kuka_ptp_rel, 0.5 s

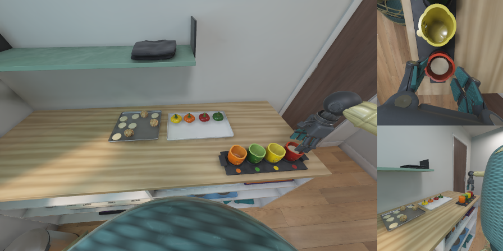R joints 97 79 88 120 -87 -93 -46, 588 -442 946, 1 -1 -100, 100 -6 1, 64. Torso joints 586. Base. Head 11 45. Camera 130 14 1436, 69 13 -71, 19 -98 0

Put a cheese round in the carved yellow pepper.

PTP_REL {A1 0.34, A2 -0.10, A3 0.10, A4 -0.08, A5 0.28, A6 -0.38, A7 0.04}
SET_base({forward 0.1, left 0.0, turn_left 0.28})
